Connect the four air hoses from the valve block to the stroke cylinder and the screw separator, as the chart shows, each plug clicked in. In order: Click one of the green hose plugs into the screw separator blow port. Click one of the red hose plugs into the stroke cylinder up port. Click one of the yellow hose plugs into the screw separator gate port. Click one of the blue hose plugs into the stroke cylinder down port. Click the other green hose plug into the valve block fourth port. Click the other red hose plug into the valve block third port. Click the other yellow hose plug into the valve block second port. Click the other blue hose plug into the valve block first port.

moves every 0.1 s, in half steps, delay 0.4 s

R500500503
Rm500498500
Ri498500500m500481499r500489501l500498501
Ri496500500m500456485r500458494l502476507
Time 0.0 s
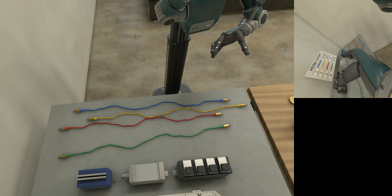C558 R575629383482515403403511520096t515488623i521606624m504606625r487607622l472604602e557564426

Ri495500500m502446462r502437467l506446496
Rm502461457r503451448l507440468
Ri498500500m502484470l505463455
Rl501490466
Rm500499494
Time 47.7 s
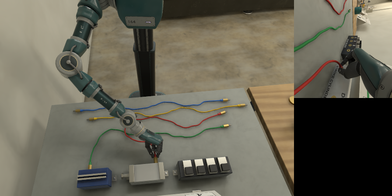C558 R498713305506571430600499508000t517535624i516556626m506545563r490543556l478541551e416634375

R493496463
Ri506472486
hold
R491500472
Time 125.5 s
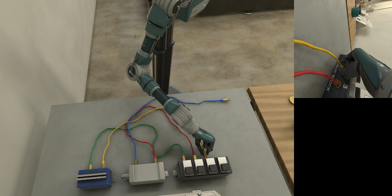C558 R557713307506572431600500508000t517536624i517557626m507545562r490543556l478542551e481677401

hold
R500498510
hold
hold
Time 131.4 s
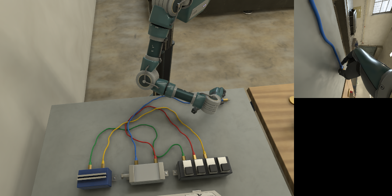C558 R594722383569572505494499600005t514533624i515563626m506544574r490540566l478539560e493675389

Rt501507497i502488496m500500498r500500499l501500499
Rt502513495i503483493m500500497r500500497l501500497
Rt502514495i504481493m500500497
Rm500500497r500500497l501500497
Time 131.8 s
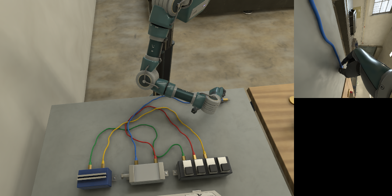C558 R594722383569572505494499600001t514536625i515560627m506544574r490540566l478539560e493675389

R500508497498500501500t501512496i503482494m500500497r500500497l501500497
R500510497m500500497r500500497
Rm500500497r500500497l500500498
hold
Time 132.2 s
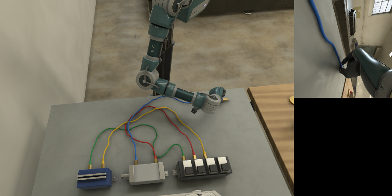C558 R594722383569572505494499600000t515538624i516560626m506544572r490540563l479539557e493675389

Rm500500497r500501497l500501498
R502502499t502517493i504477490m500500497
R500490497t503519493i505475490m500500497r499501498
R499480496498504501500i503475489m500500497r499501499l500501499
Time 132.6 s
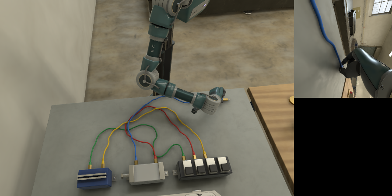C558 R594722383569572506493499600000t515538624i515560627m506544568r491540559l479539554e493675389

R498470494498508501500m500501498
R493460490500516500500t502515495i503483494r500501499
R487446482499524498500t501510497i500489497r500501499l500501499e464488505
R481444471499530498500e456486508
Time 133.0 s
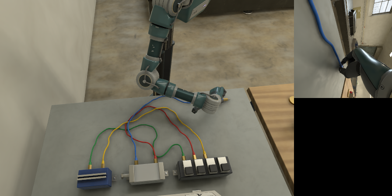C558 R594721383569572505494499600000t514538624i516558626m506544564r490541557l479540552e493675389

R478452459498534501500r500501499
R477470455500538500500i502489496
R479484458500538500500
R479496461500538500500t502512496i502488496
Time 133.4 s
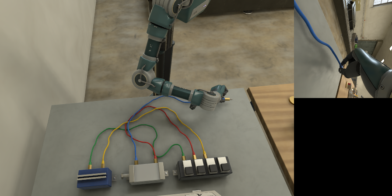C558 R593712379569572496506500600000t515536624i516558626m506545563r490542556l478541551e488673389

R479498458500538500500t502511496i502489496
R476500453500538500500
R474500452498538501500
R473502450498538501500
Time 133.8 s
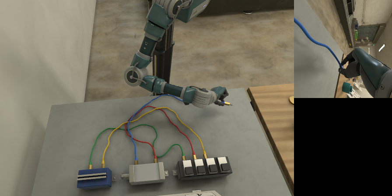C558 R588707370566572479531499595000t515536625i516558626m506545563r490543555l478542551e480670391

R476500451500538500500
R476500451500538500500
R476500451498540501500
R476500451498540501500
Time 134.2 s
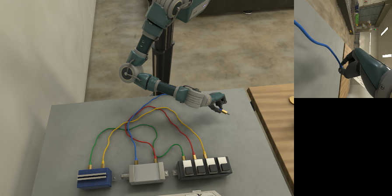C558 R583707359558572462555500583000t515536624i516558626m506545563r490543555l478542551e474669394

R479500451500538500500t501513496i501487496
R479500451500538500500t501512496i501488496
R479500451498538501500t501511497i502489497
R482502459498538501500t501512496i502488496
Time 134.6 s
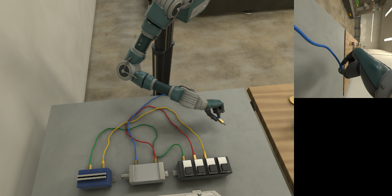C558 R577707348545573448576500565000t515536624i516558626m506545563r490543555l478542551e470669398

R488502467498536501500t501514495i502486495
R493502473498532501500t502517494i503484494
R494502475498526501500t502519493i503482493
R493506470500520500500t502516494i503484494
